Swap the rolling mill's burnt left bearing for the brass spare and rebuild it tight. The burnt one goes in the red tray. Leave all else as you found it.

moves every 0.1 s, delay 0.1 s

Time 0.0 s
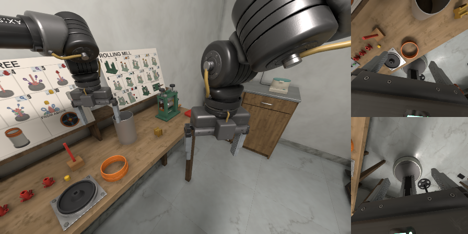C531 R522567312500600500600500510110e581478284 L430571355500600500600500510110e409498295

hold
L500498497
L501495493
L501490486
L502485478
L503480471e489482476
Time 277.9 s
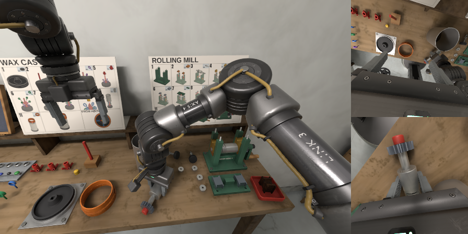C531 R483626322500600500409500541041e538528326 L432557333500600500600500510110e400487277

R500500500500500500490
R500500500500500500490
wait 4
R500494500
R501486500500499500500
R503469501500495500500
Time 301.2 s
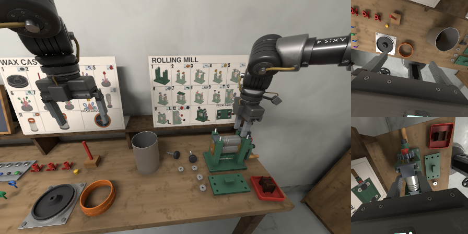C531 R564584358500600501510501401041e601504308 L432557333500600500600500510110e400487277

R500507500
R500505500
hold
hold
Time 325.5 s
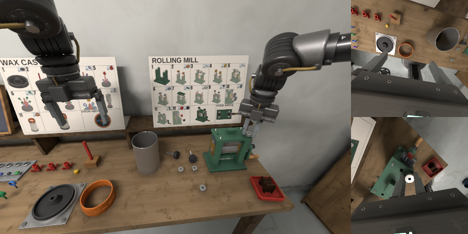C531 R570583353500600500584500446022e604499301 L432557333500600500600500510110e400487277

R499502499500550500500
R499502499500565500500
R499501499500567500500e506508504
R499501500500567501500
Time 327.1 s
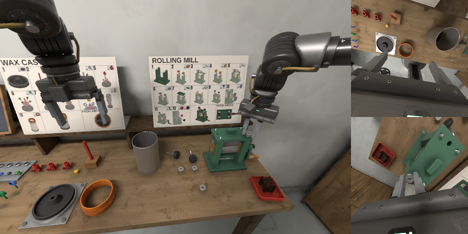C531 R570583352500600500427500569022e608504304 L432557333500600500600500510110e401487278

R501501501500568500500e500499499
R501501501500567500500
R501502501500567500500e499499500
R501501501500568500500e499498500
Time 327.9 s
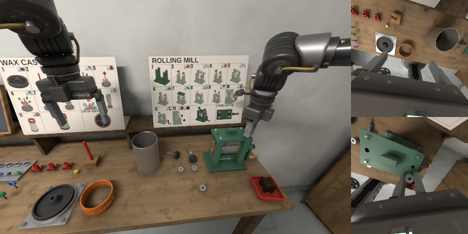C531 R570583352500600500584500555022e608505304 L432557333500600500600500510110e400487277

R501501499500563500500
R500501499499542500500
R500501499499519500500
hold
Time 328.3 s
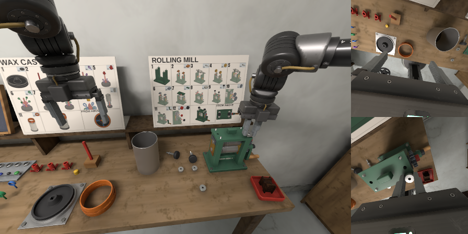C531 R570583352500600500599500488022e609506304 L432557333500600500600500510110e400487277

R500501499500500500500
hold
hold
R500501499500500500512
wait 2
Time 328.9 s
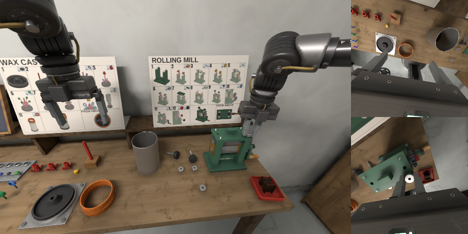C531 R570583352500600500599500486022e609506304 L432557333500600500600500510110e400487277

hold
R500500500500486500500e497495498
R500499500500462500500
R499498500500442500500
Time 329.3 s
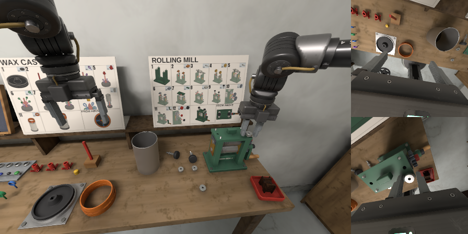C531 R570583352500600500600500491034e609506304 L432557333500600500600500510110e400487277

R499498500500434500500e495491496
R500499500500433500500
R501500499500434500500
R500500499500433500500e494492495
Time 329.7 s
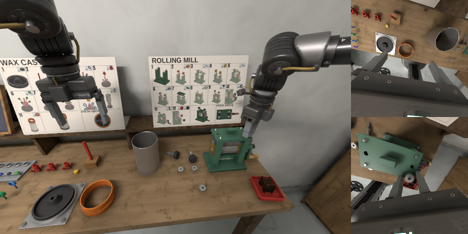C531 R570583352500600500574500567034e607503303 L432557333500600500600500510110e400487277

R500500500500434500500e497496498
R500500500500433500500
R500500500500433500500
R500500500500433500500e500501500
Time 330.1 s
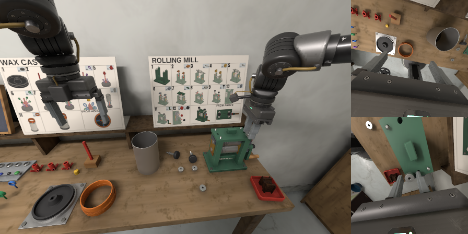C531 R570583352500600500494500600034e606501302 L432557333500600500600500510110e400487277

R500500500500433500500
R500500500500433500500e501502501
R500500500501432500500
R500500500500433500500
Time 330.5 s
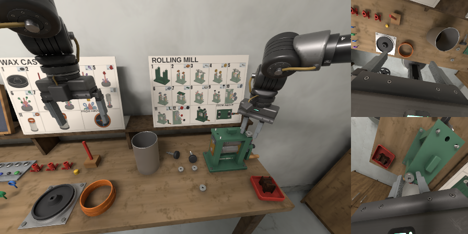C531 R570583352500600500418500557034e606501302 L432557333500600500600500510110e400487277

R500500500500434500500e501501500
R500499500500434500500
R500500500500433500500
R501500500500433500500e502502501
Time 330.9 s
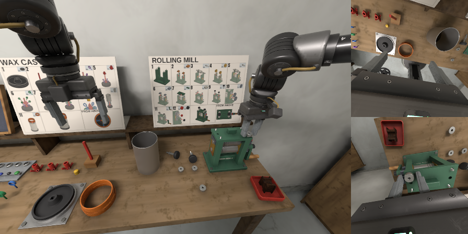C531 R570583352500600500404500472034e606501302 L432557333500600500600500510110e401487277

R499499499500433500500
R500500500500433500500e502502501
R500500500500433500500e500501500
R500500500500446500478
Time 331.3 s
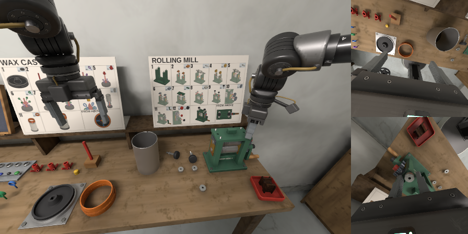C531 R570583352500600500462500407034e606501302 L432557333500600500600500510110e400487277

R500500500500471500500
R500500500500491500500
hold
hold
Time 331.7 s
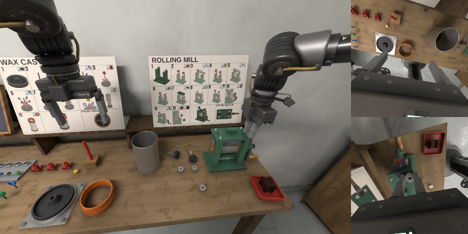C531 R570583352500600500510500401022e606501302 L432556333500600500600500510110e401487277

hold
R500500500500513500500
R500500500500537500500
R500500500500557500500
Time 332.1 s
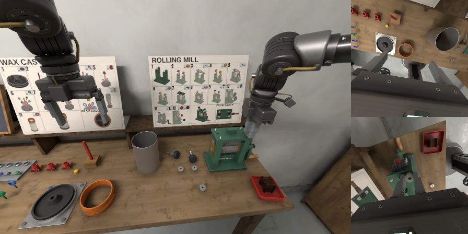C531 R570583352500600500499500400021e606501302 L432557333500600500600500510110e401487277

R500500500500565500500
R500500500500566500500e504506504
R500500500500568500500e502503502
R500500500500568500500e500498499
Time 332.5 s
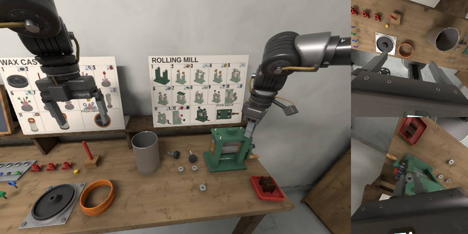C531 R570583352500600500424500435021e608504303 L432557333500600500600500510110e400487277

R500500500500568500500
R500500501500567500500e501502501
R500500501500566500500e499499499
R500500501500566500500
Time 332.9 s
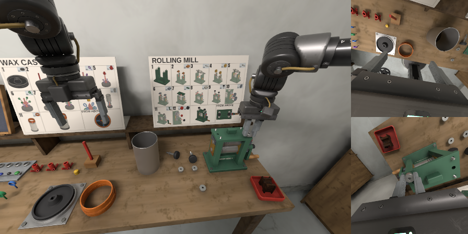C531 R570583352500600500402500521021e608505304 L432557333500600500600500510110e400487277

R500500501500566500500e500500500
R500500500500567500500e499497499
R500500500500567499500
R500500500500568499500e499499500
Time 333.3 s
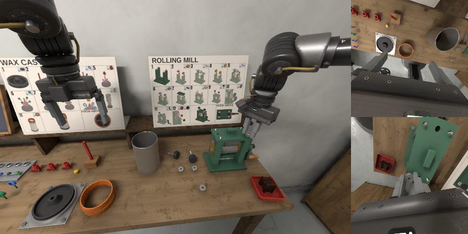C531 R570583352500600500455500589021e608505304 L432557333500600500600500510110e400487277

R500500500500567500500e499499499
R500500500500567500500
R500500500500567500500e500501501
R500500500500567500500e499498500
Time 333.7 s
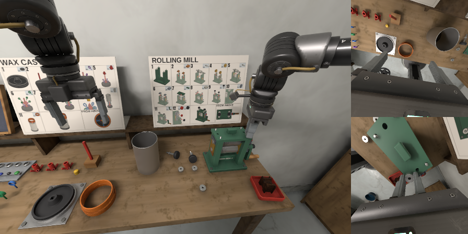C531 R570583352500600500542500591021e608505303 L432557333500600500600500510110e400487277

R500500500500567500500
R500500500500567500500e501504502
R500500500500567500500e499499499
R500500500500554500500
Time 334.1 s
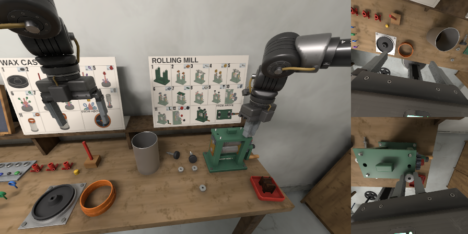C531 R570583352500600500597500524021e608505304 L432557333500600500600500510110e400487277

R500500500500529500500
hold
R500500500500501500500
hold
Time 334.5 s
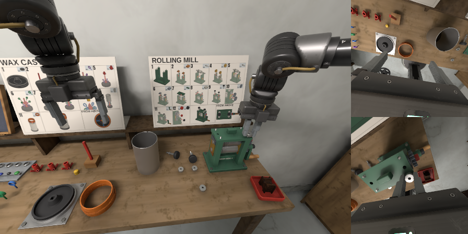C531 R570583352500600500599500487021e608505304 L432557333500600500600500510110e400487277

R500500500500500500513
hold
hold
hold
R500500500500496500500
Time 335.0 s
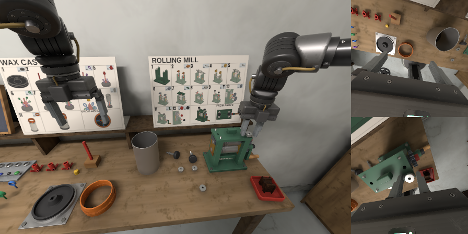C531 R570583352500600500599500487034e608505304 L432557333500600500600500510110e400487277

R500500500500475500500e496495498
R500499500500452500500
R500499500500437500500
R500500499500434500500e495491496
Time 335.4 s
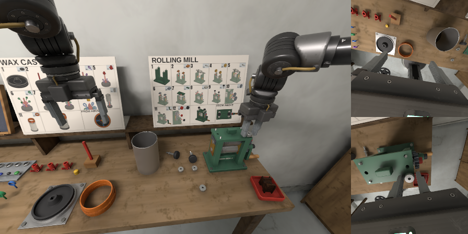C531 R570583352500600500596500528034e607503303 L432557333500600500600500510110e400487277

R500500499500434500500
R500499500500433500500e498497499
R500500500500432500500
R500501500500433500500
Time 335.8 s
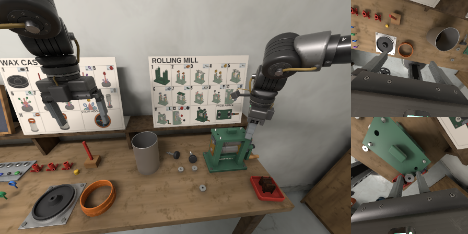C531 R570583352500600500538500592034e606501302 L432557333500600500600500510110e400487277

R500500500500433500500e499500500
R500499500500433500500
R500499500500433500500e501502501
R500500500501433500500
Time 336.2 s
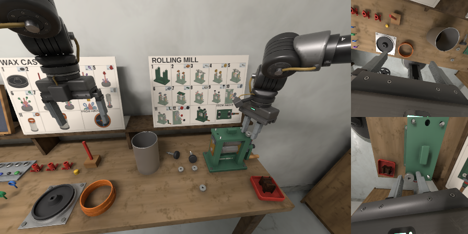C531 R570583352500600500442500581034e606501302 L432557333500600500600500510110e400487277

R500501500500433500500
R500500500500433500500e500500500
R500499500500433500500
R500500500500433500500
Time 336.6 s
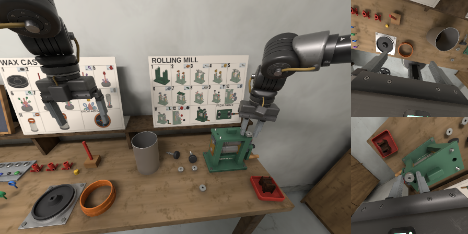C531 R570583352500600500401500516034e605501302 L432557333500600500600500510110e400487277

R500500500500432500500e501501500
R500500499500433500500
R500500500500434501500e504503501
R500500500500433500500
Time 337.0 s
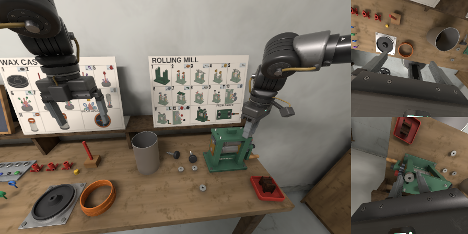C531 R570583352500600500434500425034e606501302 L432557333500600500600500510110e400487277

R500500500500433500500
R500500499500437500478e501502501
R500499499500458500500
R500500500500482500500
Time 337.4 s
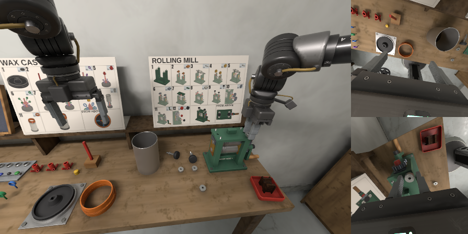C531 R570583352500600500502500400034e606501302 L432557333500600500600500510110e400487277

R500500501500496500500
hold
hold
R500500500500504500500
R500500500500525500500
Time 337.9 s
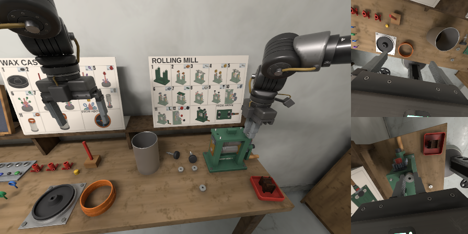C531 R570583352500600500510500401022e606501302 L432557333500600500600500510110e400487277

R500500500500549500500
R500500500500564500500
R500500500500567500500
R500500500500567500500e501503501
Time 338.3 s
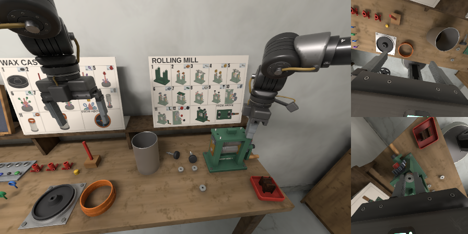C531 R570583352500600500459500409022e607504303 L432557333500600500600500510110e400487277

R500500501500567500500e499499499
R500500501500566500500
R500500501500566500500e499498500
R500500501500567500500
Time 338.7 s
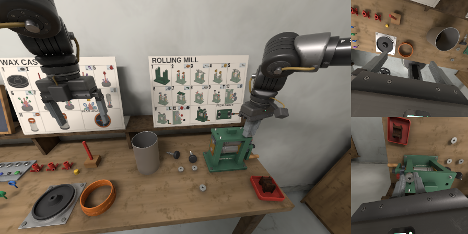C531 R570583352500600500403500475022e608505304 L432557333500600500600500510110e401487277

R500500501500568500500e500501501
R500500501500568500500e499499499
R500500501500567499500
R500500501500566499500e500501501
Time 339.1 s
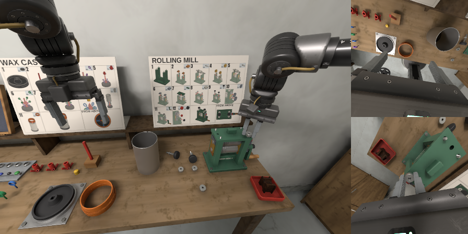C531 R570583352499600500421500561022e608505304 L432557333500600500600500510110e400487277

R500500500500567499500e499498499
R500500500500567500500e498497499
R500500500500567500500
R500500500500566500500e499499500
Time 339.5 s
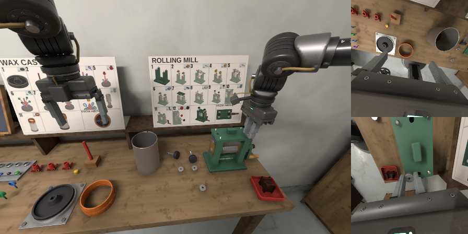C531 R570583352500600500498500600022e608505304 L432557333500600500600500510110e400487277

R500500500500567500500e498498499
R500500500500567500500
R500500500500567500500e499499500
R500500500500566500500
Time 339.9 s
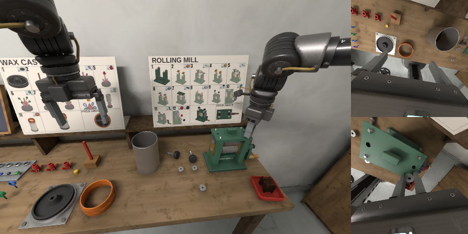C531 R570583352500600500577500563022e608505304 L432557333500600500600500510110e401487277

R500500500500563500500e500500501
R500500500500542500500
R500500500500519500500
hold
